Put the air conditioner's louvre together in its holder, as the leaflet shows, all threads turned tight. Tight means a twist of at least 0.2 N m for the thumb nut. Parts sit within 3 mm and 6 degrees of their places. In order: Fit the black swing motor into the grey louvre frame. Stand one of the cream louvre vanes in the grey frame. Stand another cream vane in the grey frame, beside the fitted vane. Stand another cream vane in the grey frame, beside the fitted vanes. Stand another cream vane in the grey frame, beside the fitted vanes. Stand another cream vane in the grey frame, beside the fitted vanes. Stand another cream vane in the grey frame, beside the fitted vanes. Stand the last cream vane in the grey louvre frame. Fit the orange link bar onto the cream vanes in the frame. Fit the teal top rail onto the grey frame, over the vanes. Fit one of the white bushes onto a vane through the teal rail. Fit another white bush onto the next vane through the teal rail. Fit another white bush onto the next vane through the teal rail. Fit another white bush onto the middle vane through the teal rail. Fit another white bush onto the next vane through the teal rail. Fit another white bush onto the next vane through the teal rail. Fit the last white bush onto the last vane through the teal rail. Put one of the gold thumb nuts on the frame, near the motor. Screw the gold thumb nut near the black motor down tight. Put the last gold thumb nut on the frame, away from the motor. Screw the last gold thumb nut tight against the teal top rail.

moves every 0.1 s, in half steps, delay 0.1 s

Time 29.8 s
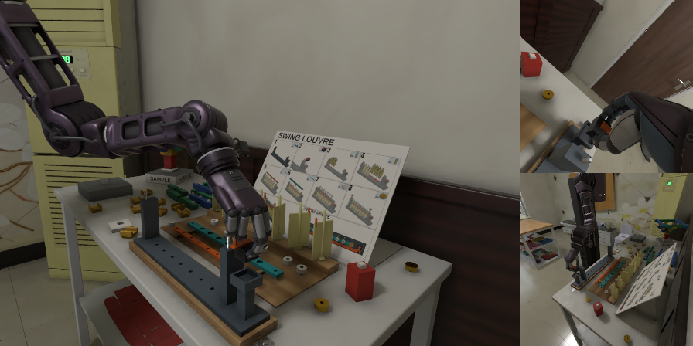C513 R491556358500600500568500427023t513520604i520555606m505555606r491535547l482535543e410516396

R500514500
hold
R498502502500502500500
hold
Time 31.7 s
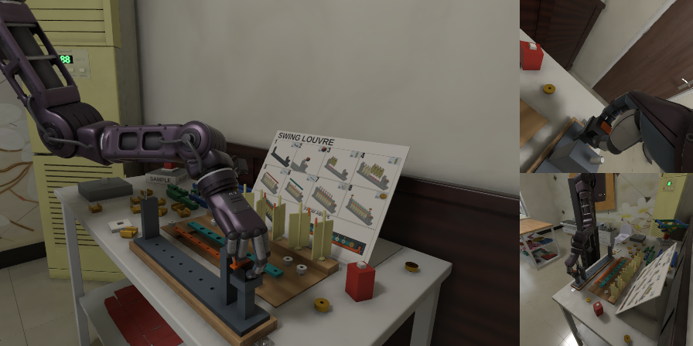C513 R491563357500600500569500428022t512520604i520555605m506555605r491536547l482535542e409516394

R498518502
R498522502
R498524504
R502500500500500500500
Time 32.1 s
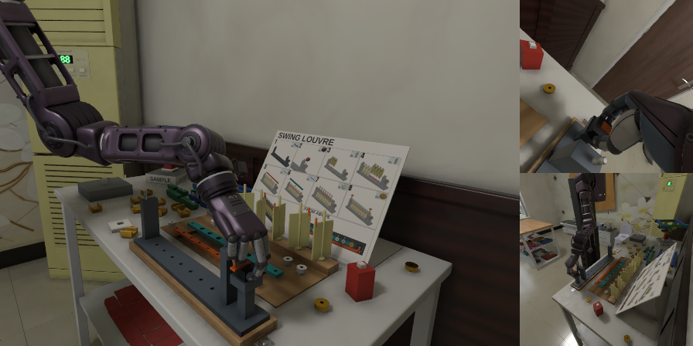C513 R491564357501600499569499428022t512519604i520554605m506554604r491536547l482535542e410516393

R498498502
hold
hold
hold
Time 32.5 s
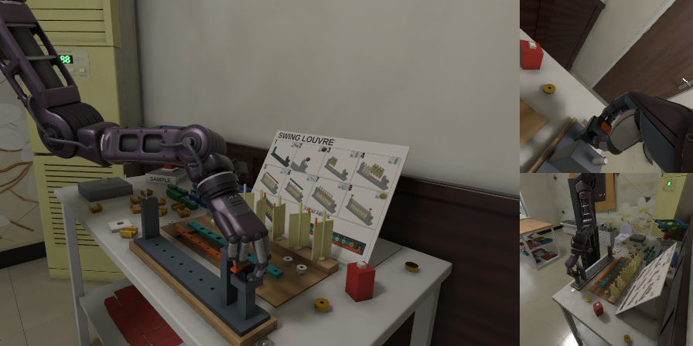C513 R491564357501600500569499428023t512519604i520555605m506554605r491536547l482535542e409516394

hold
Rt503523493i499490497m499490496
R496500504500500502500t501511498i499495499m499495499
Rt500499500i499500500m500501500
R496500504t500497500i500502500m500502500
Rt500496500i500504500m501504500
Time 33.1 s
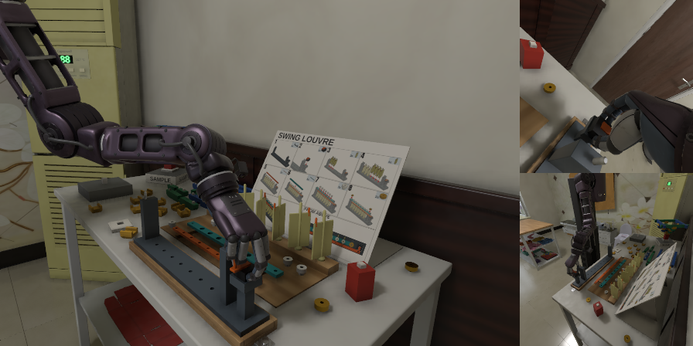C513 R491564357500600499569500428025t512518605i520556606m506556605r491536547l482535542e409516394

Rt500496500i500504500m500504500
hold
hold
hold
R498496502
